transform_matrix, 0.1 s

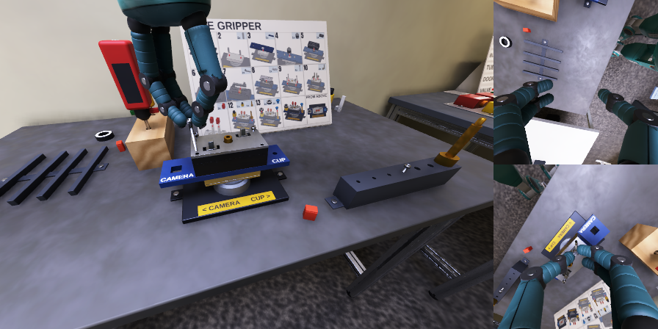R 399 68 154, 0 -3 -100, 51 86 -3, 6, tips 0 -10 145, 12 10 144, -12 17 146. L 332 328 278, 0 0 -100, -88 -47 0, 66, tips 0 42 142, 12 -41 143, -12 -41 142. Base. Head 0 38. Camera 195 0 233, 79 0 -61, 0 -100 0
right matrix: -0.862 0.506 0.004 0.399 0.506 0.862 -0.035 0.068 -0.021 -0.028 -0.999 0.154; gripper: 0.006; thumb: 0.000 -0.010 0.145; index: 0.012 0.010 0.144; middle: -0.012 0.017 0.146
left matrix: 0.469 -0.883 -0.001 0.332 -0.883 -0.469 -0.005 0.328 0.004 0.003 -1.000 0.278; gripper: 0.066; thumb: 0.000 0.042 0.142; index: 0.012 -0.041 0.143; middle: -0.012 -0.041 0.142
base: 0.000 0.000 0.000
head: -0.002 0.659

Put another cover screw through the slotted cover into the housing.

right matrix: -0.862 0.506 0.000 0.399 0.506 0.862 -0.034 0.067 -0.018 -0.029 -0.999 0.154; gripper: 0.003; thumb: 0.000 -0.009 0.144; index: 0.012 0.008 0.143
left matrix: 0.469 -0.883 -0.001 0.332 -0.883 -0.469 -0.005 0.328 0.004 0.003 -1.000 0.277; gripper: 0.065; thumb: 0.000 0.041 0.141; index: 0.012 -0.040 0.143; middle: -0.012 -0.041 0.143
